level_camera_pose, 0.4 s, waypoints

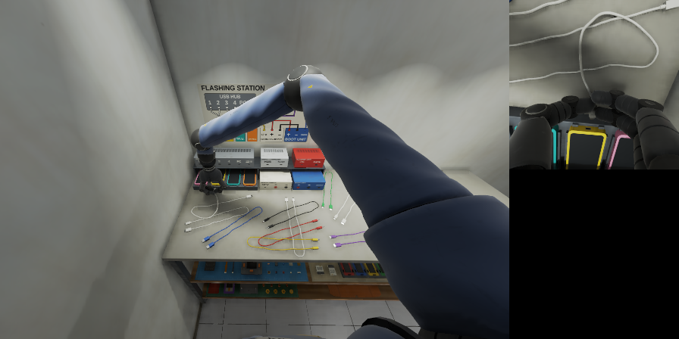R -225 709 640, -3 100 4, -100 -3 -7, 0, tips 0 -11 159, 15 5 158, -15 12 162. Base. Camera 756, 0 65 76, 100 0 0
R444677410497600504400497493000t500500500i500500500m500500500 B500500500

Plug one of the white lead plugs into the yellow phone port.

R445678414487598514401487497000t500508494i500497498m500490495
